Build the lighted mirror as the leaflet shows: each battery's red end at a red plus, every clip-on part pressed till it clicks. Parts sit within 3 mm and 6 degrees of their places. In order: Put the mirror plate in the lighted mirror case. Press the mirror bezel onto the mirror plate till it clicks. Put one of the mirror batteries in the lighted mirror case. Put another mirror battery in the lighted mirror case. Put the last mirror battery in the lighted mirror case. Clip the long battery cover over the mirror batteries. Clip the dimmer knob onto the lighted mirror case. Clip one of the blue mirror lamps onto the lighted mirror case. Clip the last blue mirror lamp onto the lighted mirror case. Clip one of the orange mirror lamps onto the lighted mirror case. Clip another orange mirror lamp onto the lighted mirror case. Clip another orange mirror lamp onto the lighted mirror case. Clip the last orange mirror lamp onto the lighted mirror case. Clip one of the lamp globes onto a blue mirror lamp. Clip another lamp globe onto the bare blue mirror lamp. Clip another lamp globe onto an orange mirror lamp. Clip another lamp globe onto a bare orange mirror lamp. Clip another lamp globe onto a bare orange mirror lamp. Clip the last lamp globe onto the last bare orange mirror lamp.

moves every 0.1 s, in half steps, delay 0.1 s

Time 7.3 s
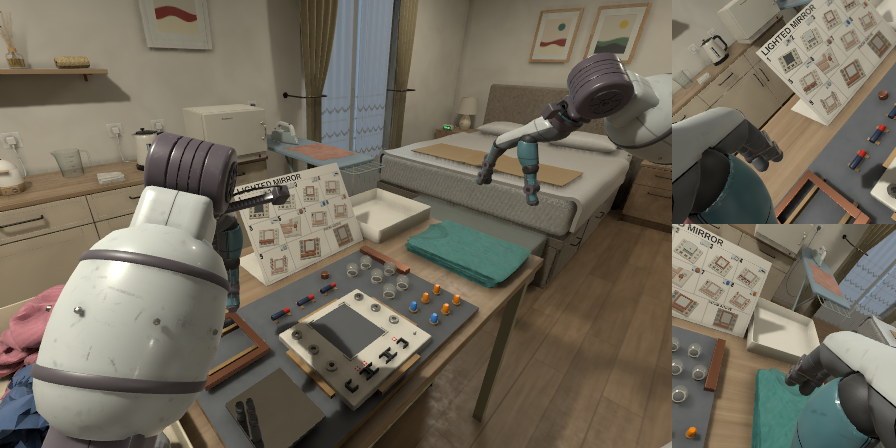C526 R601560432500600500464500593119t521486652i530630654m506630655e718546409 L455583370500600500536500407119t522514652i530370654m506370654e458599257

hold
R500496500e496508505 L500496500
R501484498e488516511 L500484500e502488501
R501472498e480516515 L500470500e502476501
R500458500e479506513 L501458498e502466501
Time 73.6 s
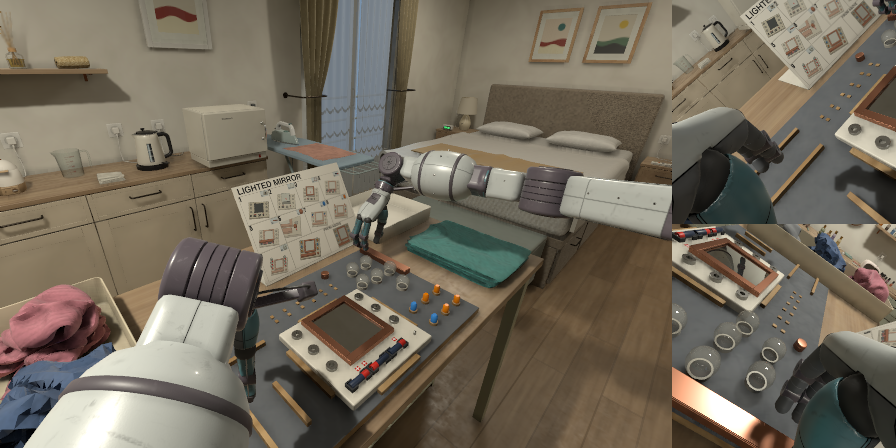C526 R533630490500600500427500432040t522528653i530588655m506588654e630565438 L464604346499600500540500408119t521512652i530372654m506372654e473583213

R497530499499498498500i500495500m500495500
R497524499t500505500i500495500m500495500
R499514498t500504500i500495500m500495500
Rt500499500i500495500m500495500
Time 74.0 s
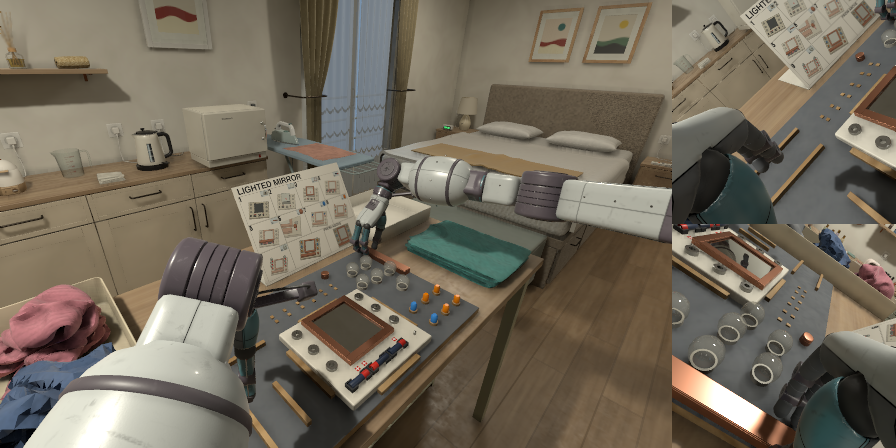C526 R533635490501600500427501431028t522534654i530582655m506582654e628567437 L464604346499600500540500408119t521512652i530372654m506372654e473583213

Ri500500499m500495500
Rt500509498i500495499m500498499
Rt501520495i500491497m500497498
Rt502527492i500485496m500495497
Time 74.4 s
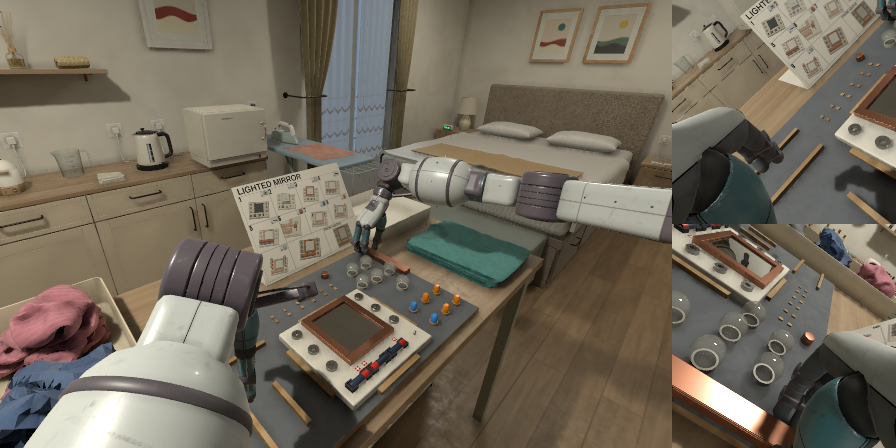C526 R533636490501600500427501431025t522534653i530579654m506579655e628567437 L464604346499600500540500408119t521512652i530372654m506372654e473583213

hold
Ri499485495m500493497
R500498500t503527492i499482494m500491497
R500478500t503530489i499479492m500490496
R500452500t504531489e511474508
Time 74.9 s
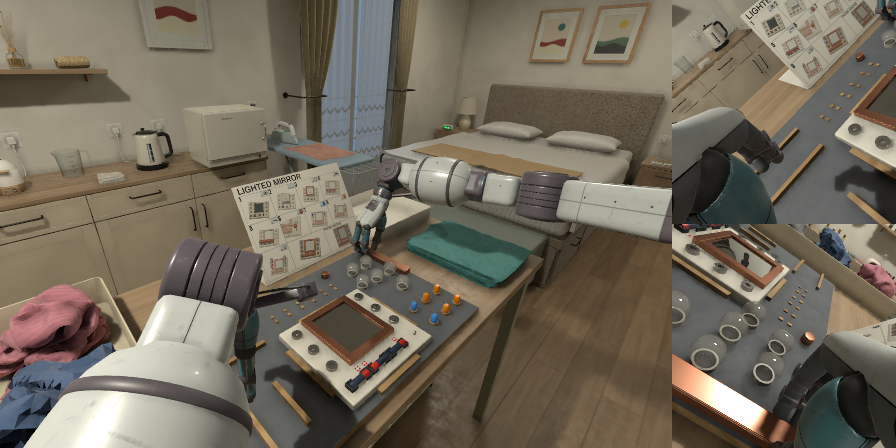C526 R533635490501600500427501431023t521536653i530579654m506580654e628567437 L464604346499600500540500408119t521512652i530372654m506372654e473583213

R499420498t503528490m501491497e516458512
R499406489500496500500t504526490i499485495m501492498
R495420457501484497500
R492448422503472496500
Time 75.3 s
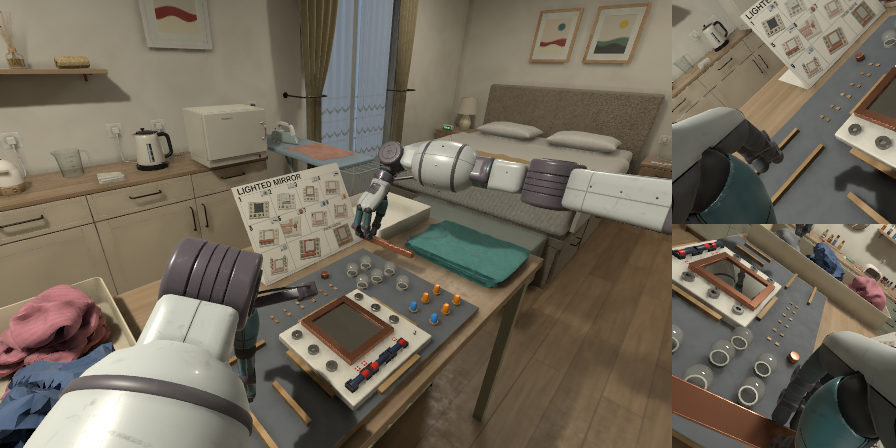C526 R532619488501600501429501430011t520543652i530572653m506576653e631560439 L464604346499600500540500408119t521512652i530372654m506372654e473583213

R487478398503466496500
R487498389503462496500e513504502
R488510386501460497500e504506500
R486510387501460497500e496506497
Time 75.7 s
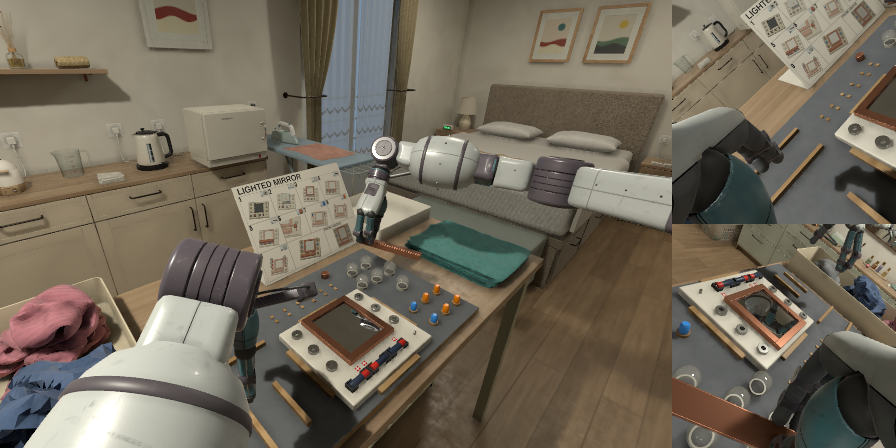C526 R530615467503600504449505414011t520543652i529572653m506576653e636559440 L464604346499600500540500408119t521512652i530372654m506372654e473583213

R485510385501460497500e486508496
R486510382504460498500e484510495
R486510382504460498500e479510495
R487510384501460497500e474510494
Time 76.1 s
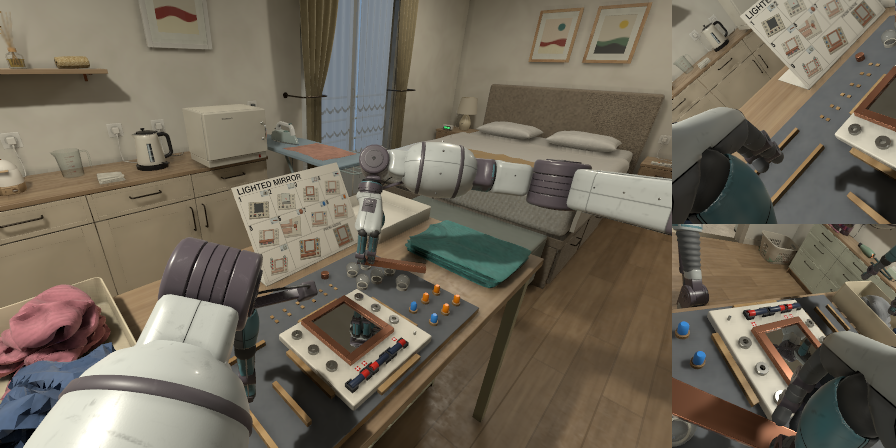C526 R527617444502600508475509403011t520543652i529572653m506576653e635560440 L464604346499600500540500408119t521512652i530372654m506372654e473583213

R488512386501460497500e467510490
R485510385502460499500e462508489
R487510384504460498500e459508488
R489512383504460498500e454512486
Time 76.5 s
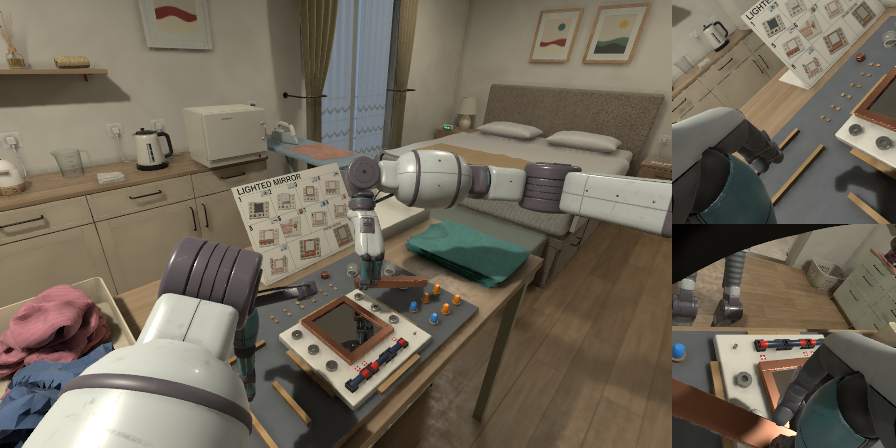C526 R524619420500599511504511401011t520542652i529572653m506576653e629562438 L464604346499600500540500408119t521512652i530372654m506372654e473583213

R488510386503460501500e451510486
R488510386503460501500e447508483
R489510388503462501500e443508479
R487508389503462501500e438508474
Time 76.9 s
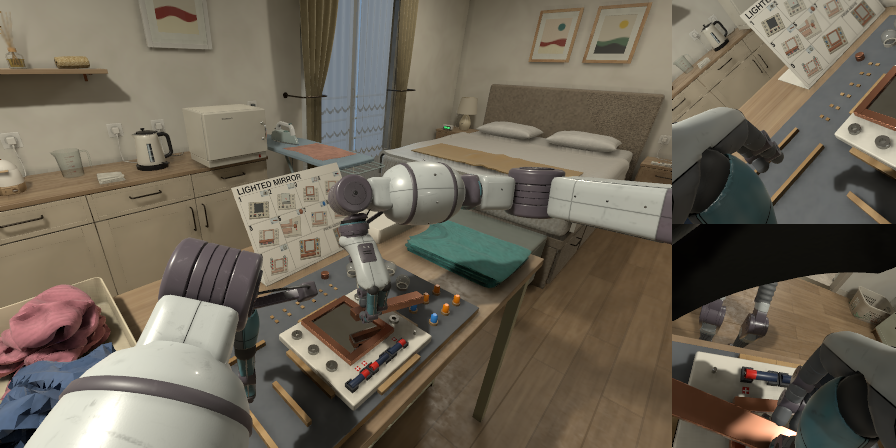C526 R521621396496599514532515407011t520542652i529572653m506576653e619564435 L464604346499600500540500408119t521512652i530372654m506372654e473583213

R489510388503460501500e435508472
R491510387503460501500e431510469
R489506392503464501500e432506467
R491508405503468501500
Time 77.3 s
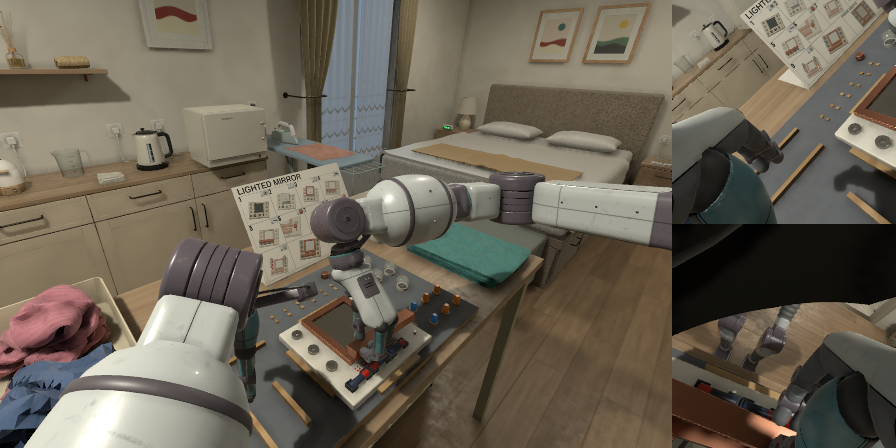C526 R519623376492599515555517418011t520542652i529572653m506576653e605566429 L464604346499600500540500408119t521512652i530372654m506372654e473583213

R494514439501478502500
R499520473
R500514496
hold
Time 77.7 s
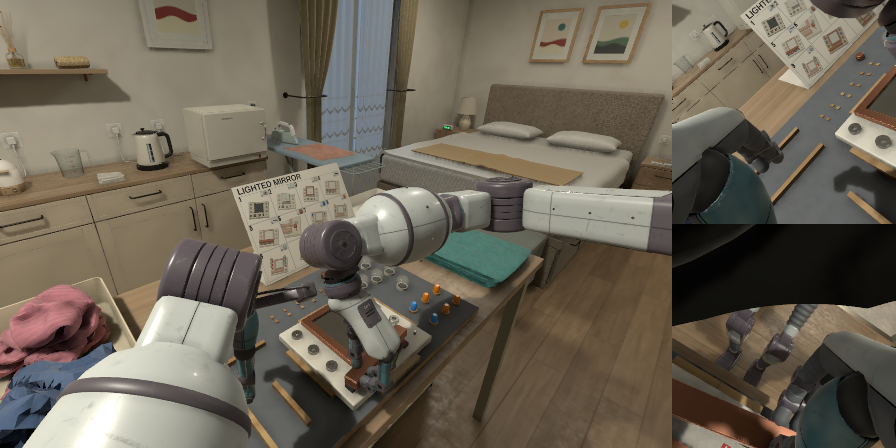C526 R517626361489598515567519428011t520542652i529572653m506576653e597568424 L464604346499600500540500408119t521512652i530372654m506372654e473583213

hold
R499500498
hold
R500500500
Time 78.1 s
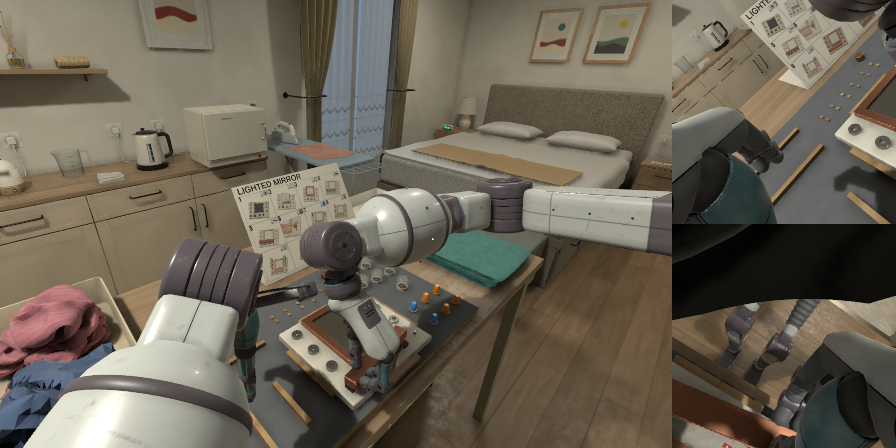C526 R517626361489598514567518428011t520542652i529572653m506576653e597568424 L464604346499600500540500408119t521512652i530372654m506372654e473583213

R501498502
R500494500
R502494499505502504500
R506496494510506515500
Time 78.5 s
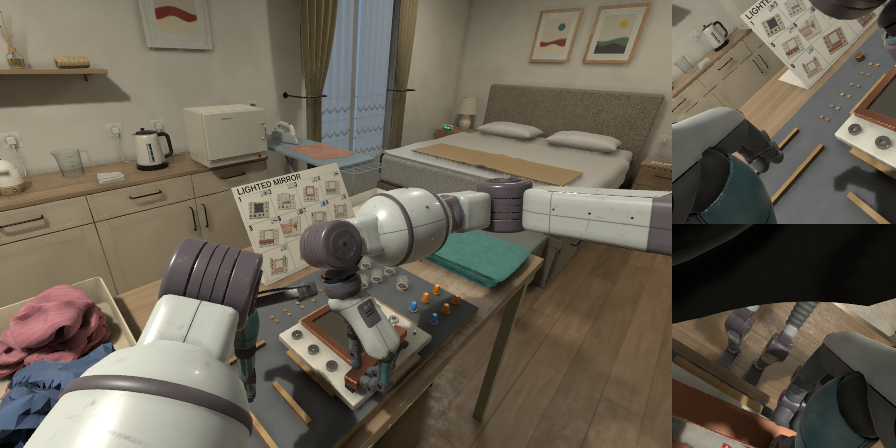C526 R517626361488598515567519428011t520542652i529572653m506576654e597568424 L464604346499600500540500408119t521512652i530372654m506372654e473583213

R511498494514510522500
R511500494517512523500
R511502494517512523500
R508504493515510519500e516488512
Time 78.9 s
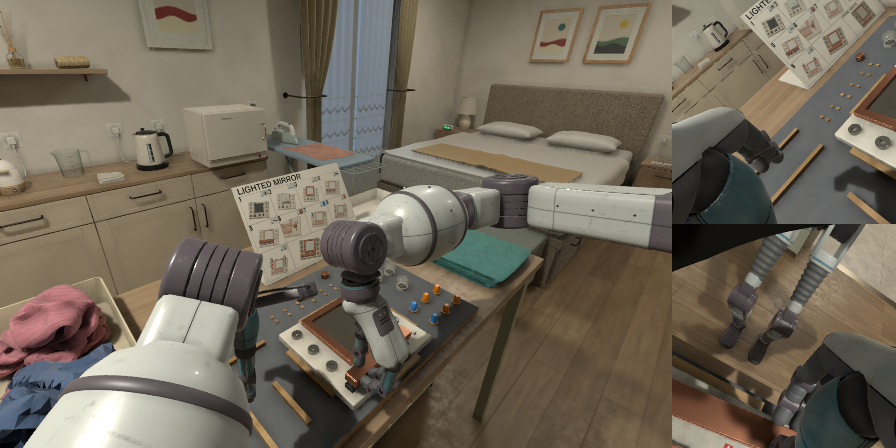C526 R519625361476593527557536426011t520542652i529572653m506576654e601567427 L465604346499600500540500408119t521512652i530372654m506372654e473583213

R504502495510506515500
hold
R500500500
hold
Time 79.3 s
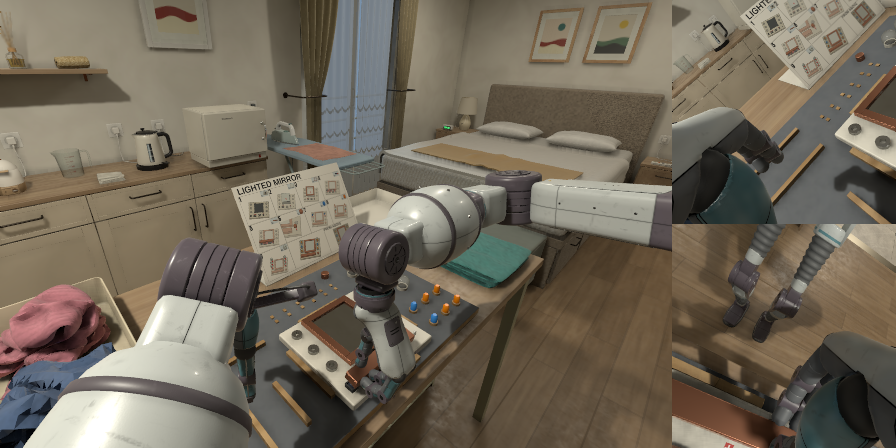C526 R519626360469589534551545427011t520542652i529572653m506576654e603565429 L464604346499600500540500408119t521512652i530372654m506372654e473583213

hold
R501504502
R501508502502502499500
R501510502
R499510498
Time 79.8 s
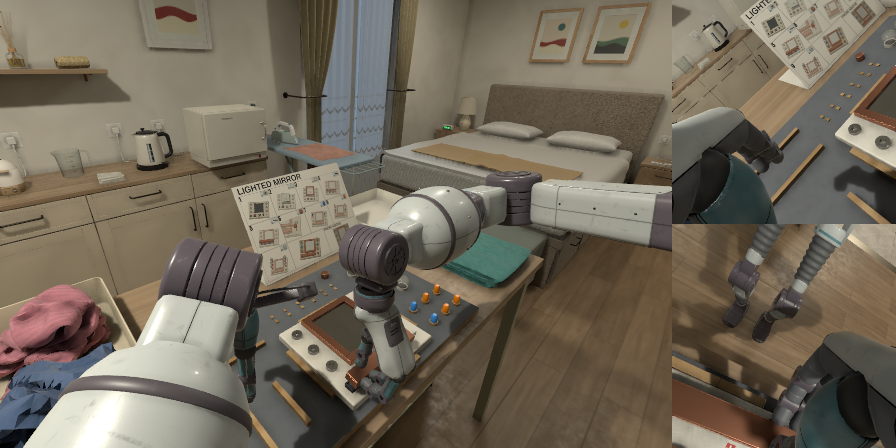C526 R519627361469589534551545427011t520542652i529572653m506576654e604565429 L464604346499600500540500408119t521512652i530372654m506372654e473583213

R497506495
R493504492
R493504495503500496500
R496508497503500494500
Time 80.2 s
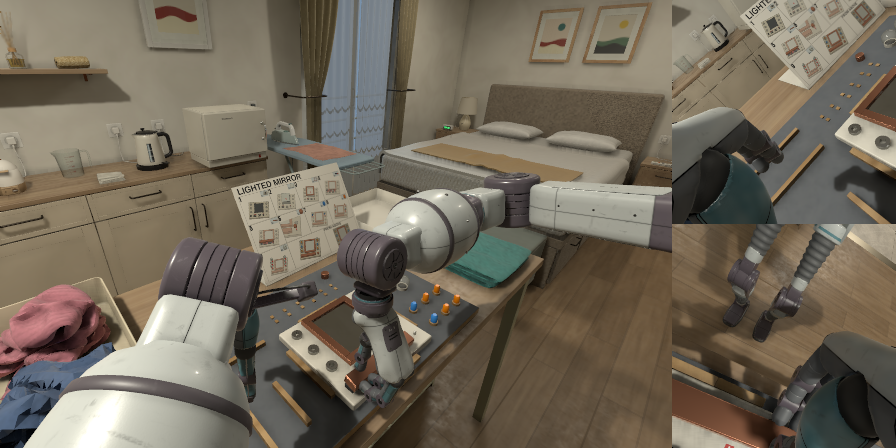C526 R518628360470589534551546427011t520542652i529572653m506576654e602566428 L464604346499600500540500408119t521512652i530372654m506372654e473583213

R496506502504498495500
R497504506501498497500
R494500510491498491500
R492500511481500483500
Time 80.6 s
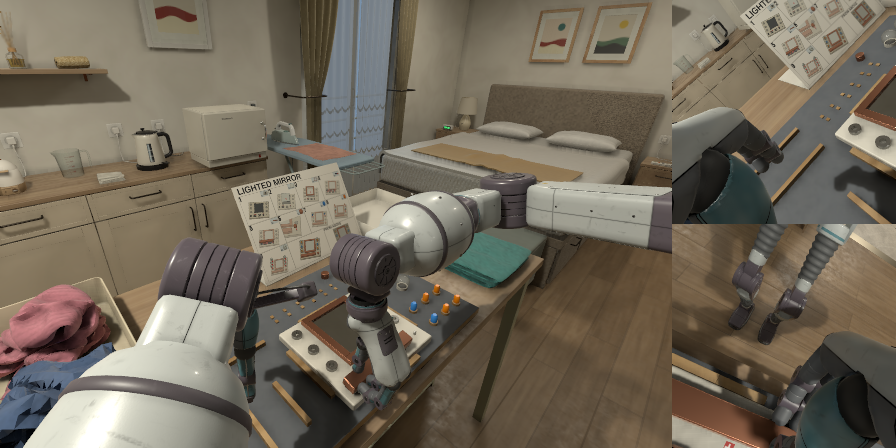C526 R518629360472589536553546428011t520542652i529572653m506576654e600566427 L464604346499600500540500408119t521512652i530372654m506372654e473583213

R493502508483500482500
R495504503488502486500
R498502501493502492500
hold
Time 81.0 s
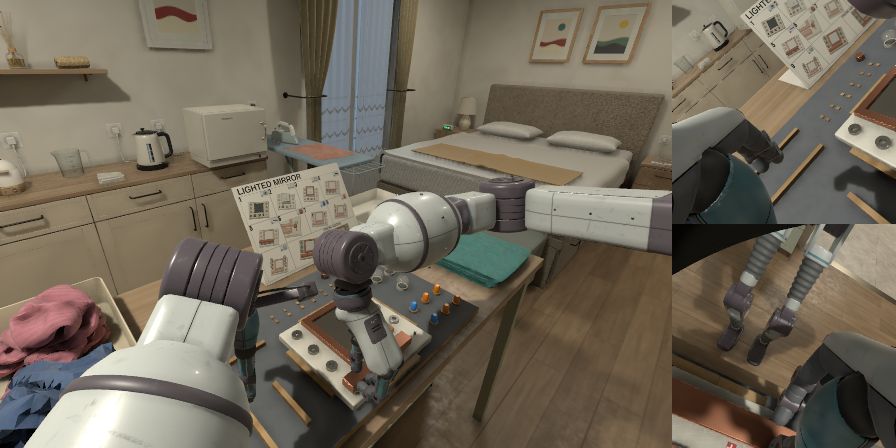C526 R517630361483595525557531424011t520542652i529572653m506576654e599568425 L464604346499600500540500408119t521512652i530372654m506372654e473583213

hold
R500500500
R500502500
R500508500
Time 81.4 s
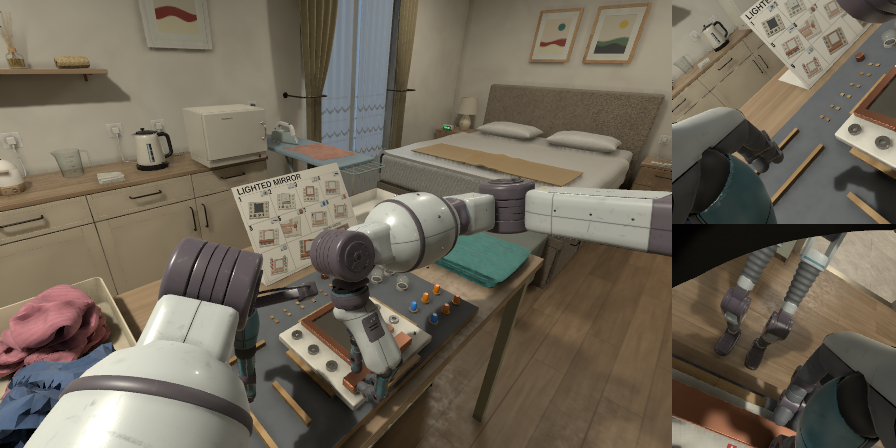C526 R517630361484596524557529423011t520542652i529572653m506576654e599569425 L464604346499600500540500408119t521512652i530372654m506372654e473583213

R502514499503500501500
R502516499
R503520501
R501524502
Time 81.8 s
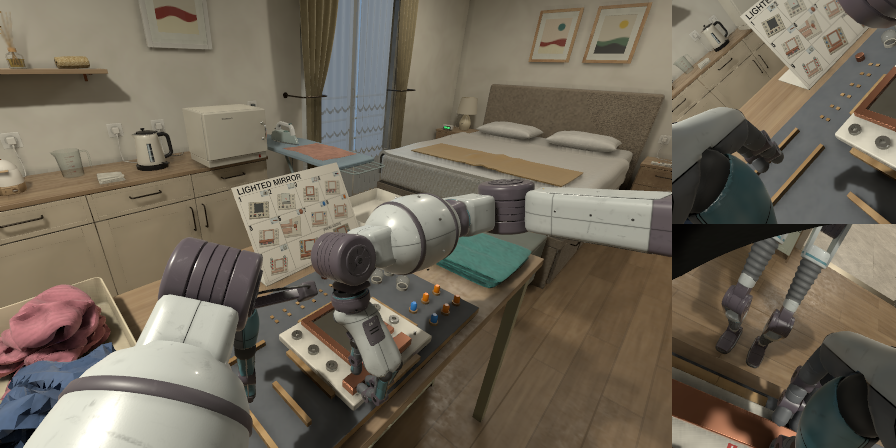C526 R517631361483595526556531423011t519542652i529571653m506576653e599569425 L464604346499600500540500408119t521512652i530372654m506372654e473583213

R499526503
hold
R500526504
hold
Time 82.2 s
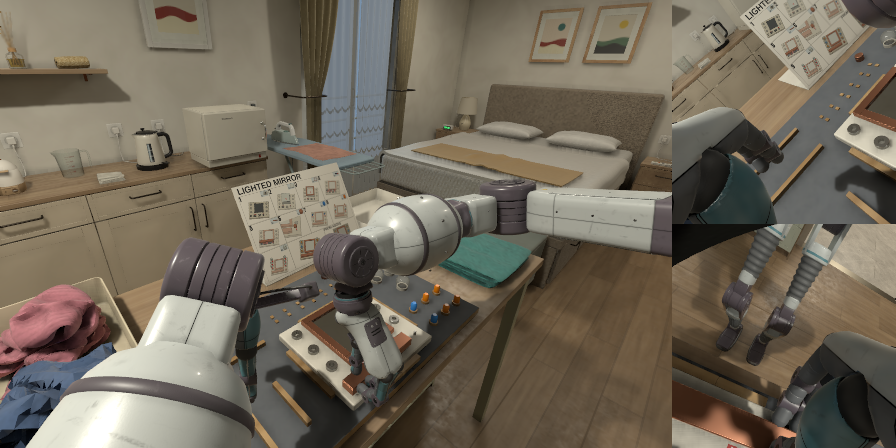C526 R517631361482595526556532423011t519541652i529570652m506575653e599569425 L465604346499600500540500408119t521512652i530372654m506372654e473583213

hold
R499512503499500498500t505525491i500490496m500495498e500498500
R500500500500500500500t504511496i500501499m500502500
R500498500t502494500i501513501m500510501
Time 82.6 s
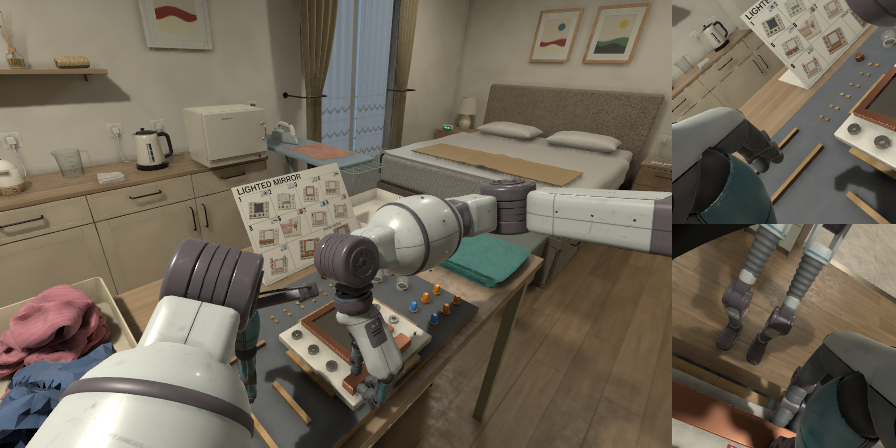C526 R517631361481595527556532423011t519541652i529570652m506575653e600569426 L465604346499600500540500408119t521512652i530372654m506372654e473583213

R500498500t502487501i501516502m500512501
Rt502485502i500516503m499511502
Rt501487502i500507502m500505501
Rt500496500i500502500
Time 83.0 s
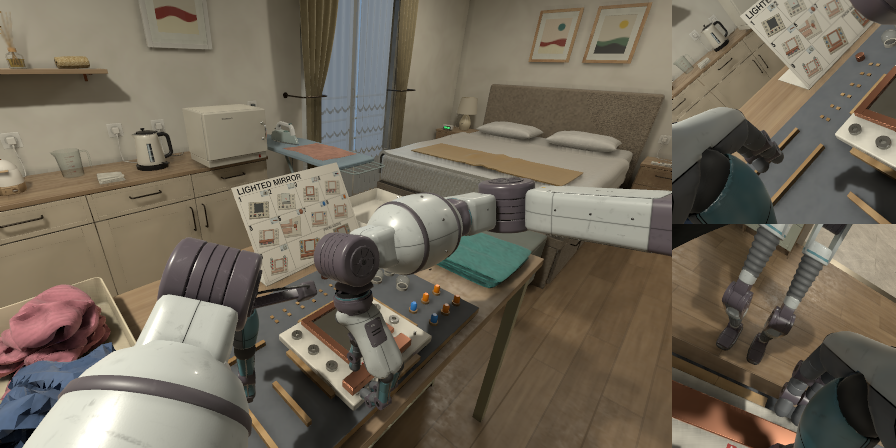C526 R517631361482595527556532424035t521531653i530586654m506586654e599568426 L464604346499600500540500408119t521512652i530372654m506372654e473583213

Rt500501500
hold
hold
hold
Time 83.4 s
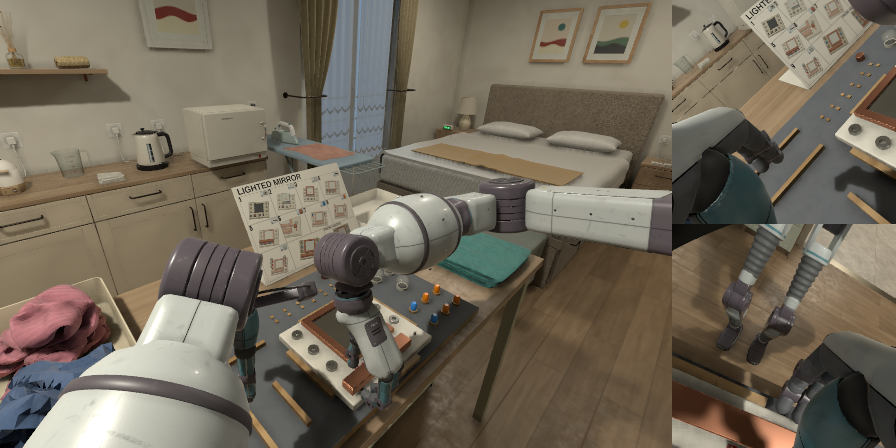C526 R517631361482595526556532423039t522528653i530588654m506588655e599568426 L464604346499600500540500408119t521512652i530372654m506372654e473583213

R500478500
R499456507500504500500
R491444537497522499500
R484452568493544495500
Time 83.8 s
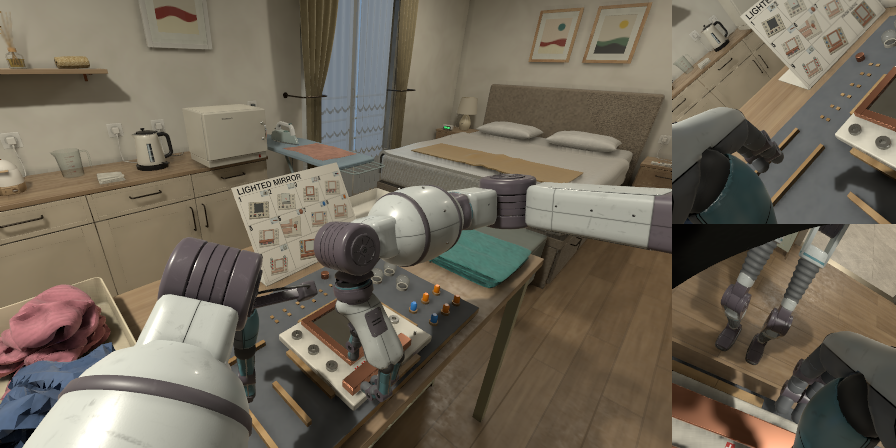C526 R517625362482595527554532422039t522528653i530588654m506588655e599566426 L464604346499600500540500408119t521512652i530372654m506372654e473583213

R476464593490560494500e543484524
R473476606489566497500e548490526
R472482608488568500500e552494524
R475484605488568500500
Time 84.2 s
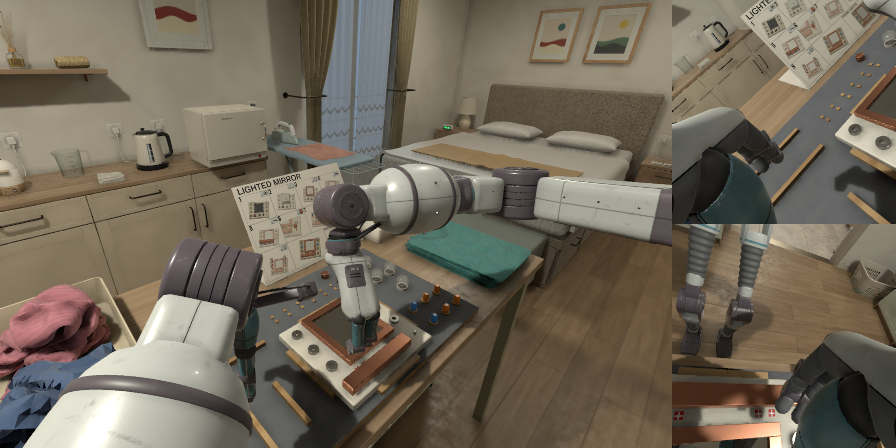C526 R513618382497597525516525405039t522528653i530588654m506588655e607563431 L464604346499600500540500408119t521512652i530372654m506372654e473583213

R481484586491556500500
R487490560495538503500
R492496532497520504500
hold
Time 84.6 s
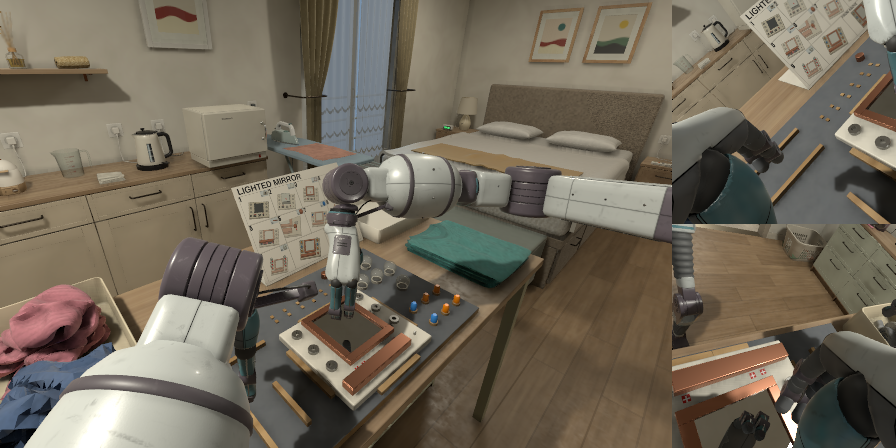C526 R510615397504598519483519403039t522528653i530588654m506588655e615563434 L464604346499600500540500408119t521512652i530372654m506372654e473583213

R500502500
hold
hold
Rt500496501i500506502m500502501
Rt499483502i501520503m500513502
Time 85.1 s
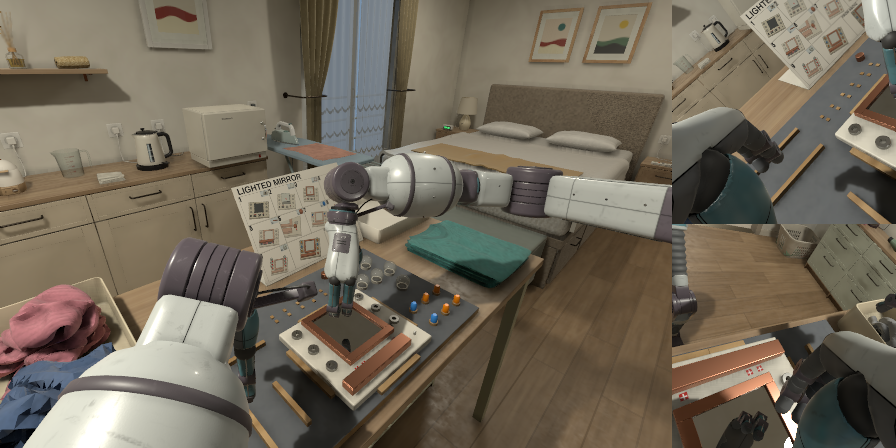C526 R509615398504598518480518404039t522528653i530588654m506588655e616563434 L464604346499600500540500408119t521512652i530372654m506372654e473583213

Rt500472502i502529502m501528502
Rt500464498i503534497m502533500
Rt501473496m503529498
Ri502512497
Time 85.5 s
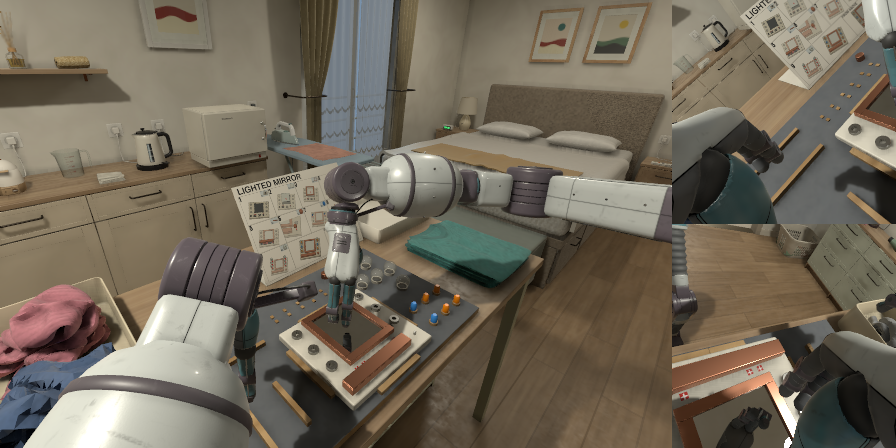C526 R509615398504598518480519404094t521501655i532618657m507613657e616563434 L464604346499600500540500408119t521512652i530372654m506372654e473583213

Rm501508498
hold
hold
hold
R498502508500506500500t499508501i500497501m500496500
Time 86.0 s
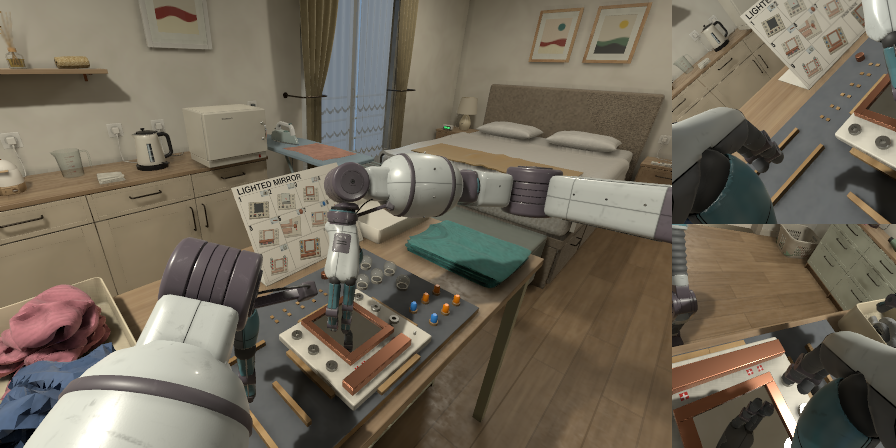C526 R509615398504598518480519404119t522486652i534630654m509630654e616563434 L464604346499600500540500408119t521512652i530372654m506372654e473583213

R496504518498510501500t499511501i500494501m500493500
R496506523498514501500t500513501i500491501m500490500
R495508523498516501500t500511500i500490500m500489500
R493508529496518502500t500511500i500490499m500489500
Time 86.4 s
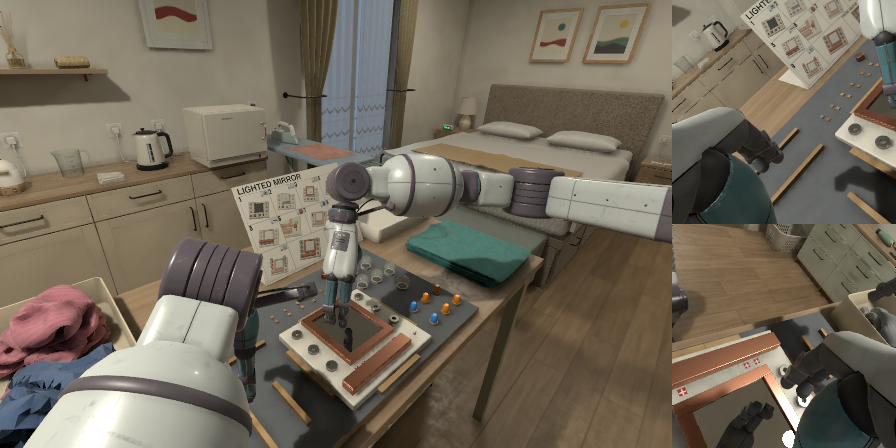C526 R509616401505598517473518405103t521499653i534621655m509622654e618564435 L464604346499600500540500408119t521512652i530372654m506372654e473583213

R491508537496522502500t500511500i500490499m500489500e516500505
R491510541496526502500t500511500i500490500m500489500e519500506
R490510544495528503500t500511500i500490500m500489500e521504505
R491514546495528503500t500511500i500489500m500489500
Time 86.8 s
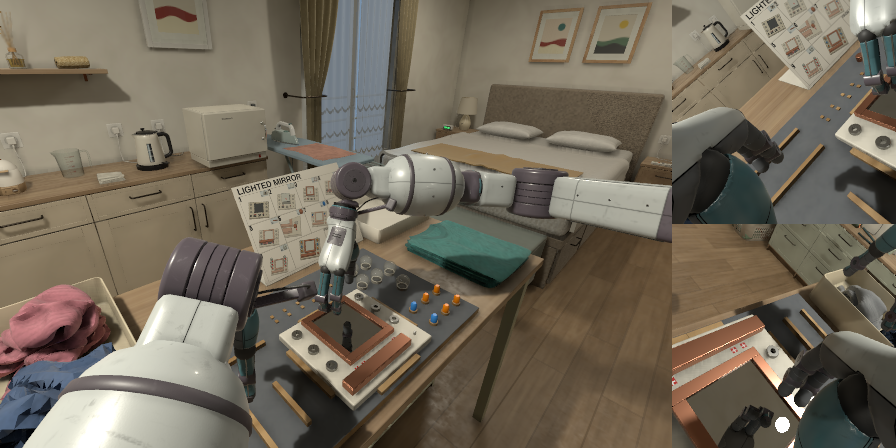C526 R507617408506599514459515410079t521510653i534610654m509609654e621564435 L464604346499600500540500408119t521512652i530372654m506372654e473583213

R491510546496528505500t500510500i500489500m500489500
R492512543497530504500t500509500i500489500m500489500
R492512543497530504500t500508500i500489500m500489500
R491512546497528504500t500508500i500489500m500489500
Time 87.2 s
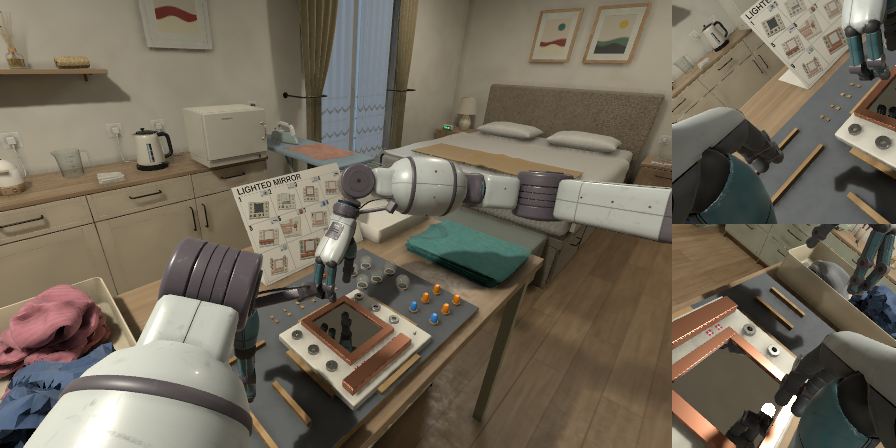C526 R505620417507599509441511420053t521523653i534596654m509596654e625566436 L464604346499600500540500408119t521512652i530372654m506372654e473583213

R491512546496528505500t500501500i500499500m500499500
R490512544496528505500t501511498i499494499m500495499
R491514546498528505500t500499500i500498500m500498500e519502506
R491514546498530505500t500502500i500496500m500496500e519500506
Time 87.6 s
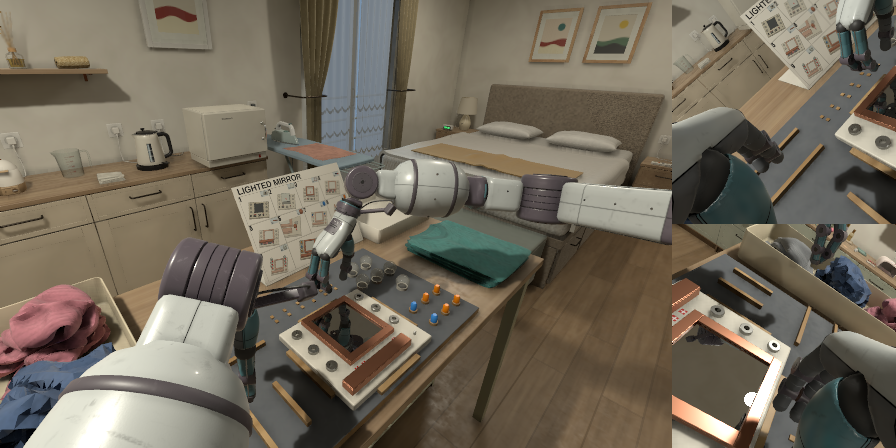C526 R503623426506600505425508434039t522529653i533589654m509588654e628568436 L464604346499600500540500408119t521512652i530372654m506372654e473583213

R493512545498530505500t500503500m500498500
R492510543498528505500t501517496i499493498m500493497
R492512543498528505500t500500501i500499500m500500501
R490512544498528505500t500504500i500497500m500497500
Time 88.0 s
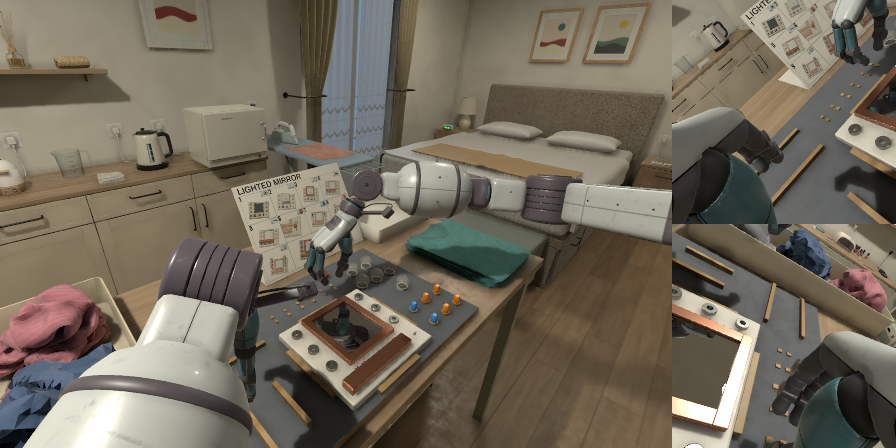C526 R502625436504600502413504451027t522536652i533584654m509583653e631569437 L464604346499600500540500408119t521512652i530372654m506372654e473583213

R491512546498528505500t499491502i501503501m500503502
R492512543498528505500
R493512542501528506500
R492512541501528506500
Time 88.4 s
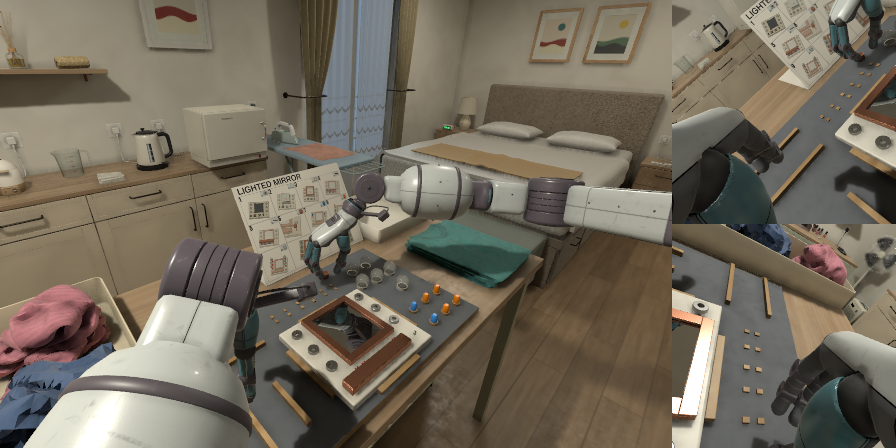C526 R499628446500600500404500472030t521533653i534584654m509583654e633571437 L464604346499600500540500408119t521512652i530372654m506372654e473583213

R493512538500526504500m500501500e510498501
R493510529500520504500e505496502
R495506523502514504500
R496506518501512502500
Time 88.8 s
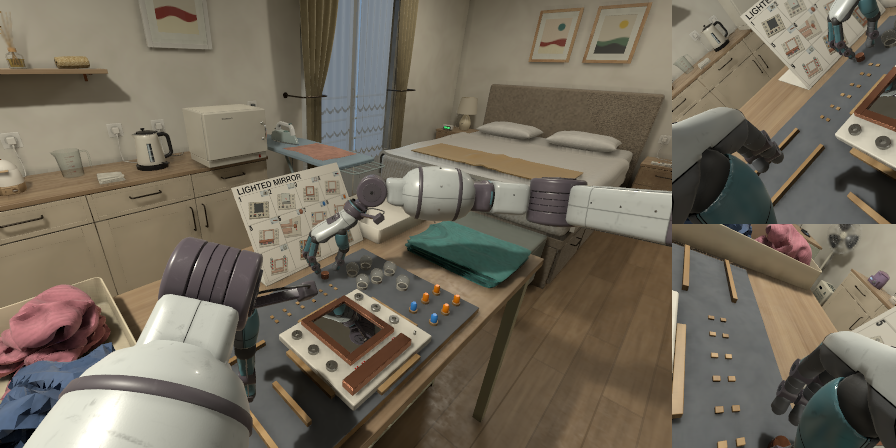C526 R498630453497600500401497488032t521532653i534584654m509584655e635570437 L464604346499600500540500408119t521512652i530372654m506372654e473583213

R498506517501512502500
R499504510501508502500
R500502504
hold
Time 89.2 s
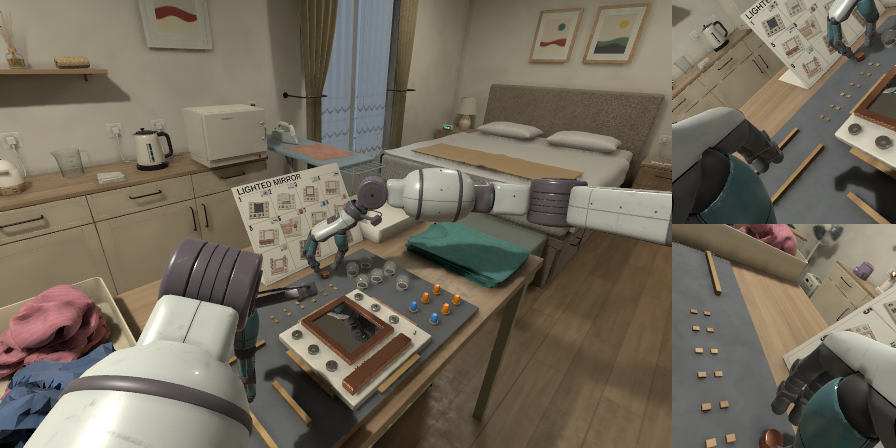C526 R497631456496600501400496496032t521532653i534584654m509584655e635571437 L464604346499600500540500408119t521512652i530372654m506372654e473583213

hold
R500512500t500503500i500498500m500496500
R500524500t500505500i500496500m500495500
R498530501m500495500
R496524502t500504500i500496500m500495500
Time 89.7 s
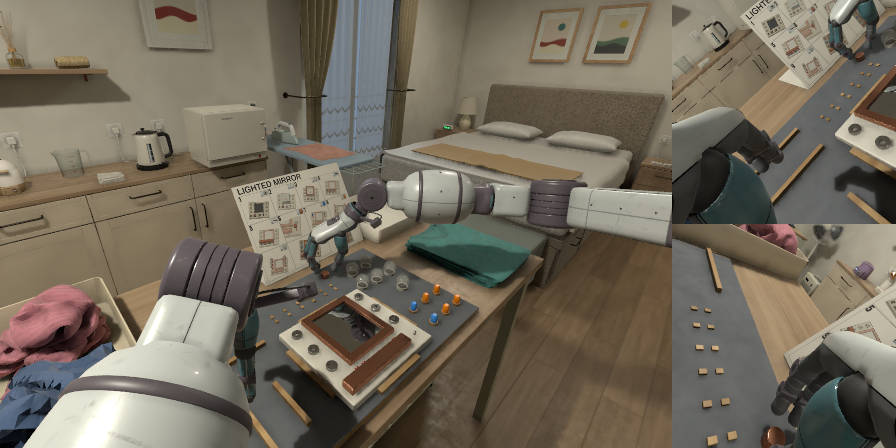C526 R497633456496600501400496496027t521534653i534582654m509581655e635572437 L464604346499600500540500408119t521512652i530372654m506372654e473583213

R498514501t500504500i500496500m500495500
R500506500i500496500m500495500
Rt500504500i500496500m500495500
Rt500499500i500496500m500499500
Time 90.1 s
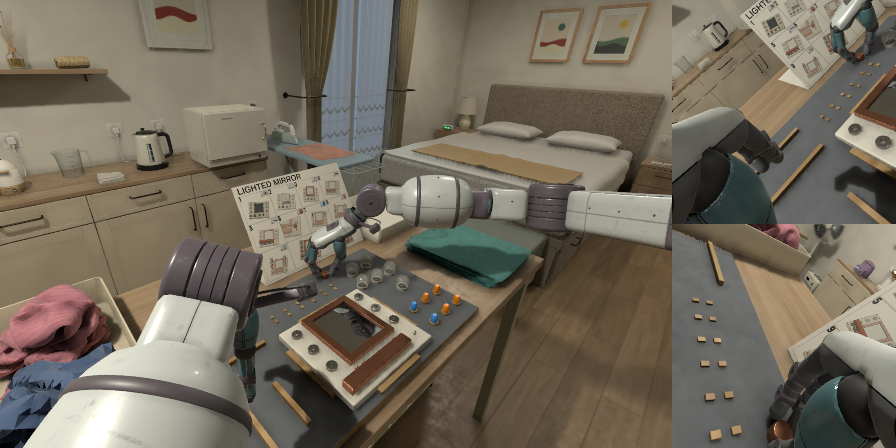C526 R497637457496600501400496496018t521538653i534578654m509576655e635574436 L464604346499600500540500408119t521512652i530372654m506372654e473583213

Ri500496500
Rt500502500i499500500m500498499
Rt501512497i499498499m500494498
Rt502519495i499495498m499491497
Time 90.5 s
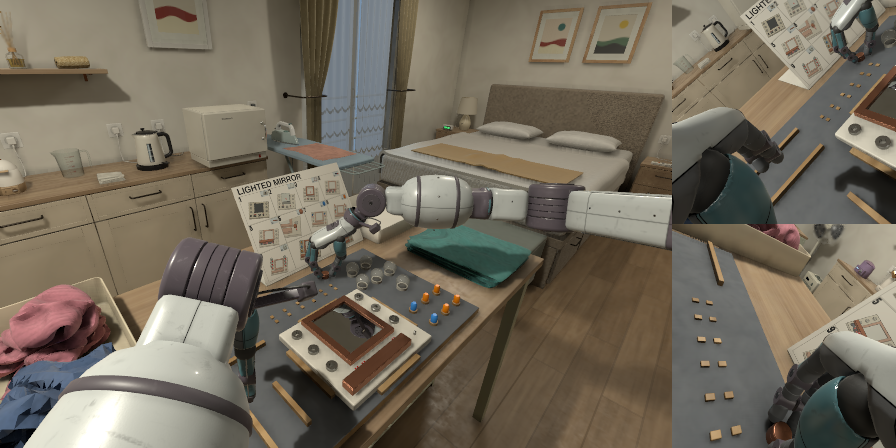C526 R497637457496600501400496496017t521538653i534574655m509575655e635574436 L464604346499600500540500408119t521512652i530372654m506372654e473583213

R500498500i499493498
R502478499t501517495m499491496
R505458493500502500500i499492498
R527458467500510500500t501517494i499492497m500490495e544474515
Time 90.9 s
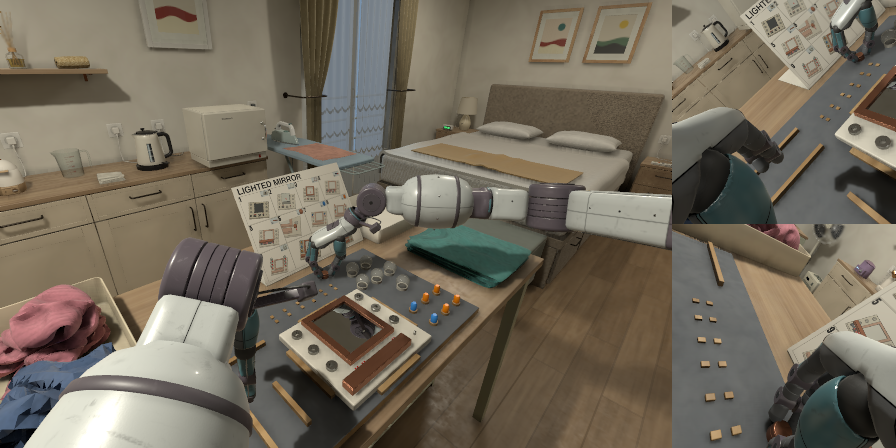C526 R497635457496600501400496496013t522541653i534575654m508574655e635573436 L464604346499600500540500408119t521512652i530372654m506372654e473583213

R556474435500518500500t501516495m500491496e575480516
R574486419500522500500e590490510
R576488413498524501500t501519494i498492497m499490496e584496504
R576494413498524501500t501522493i498491497m499489495e578500501
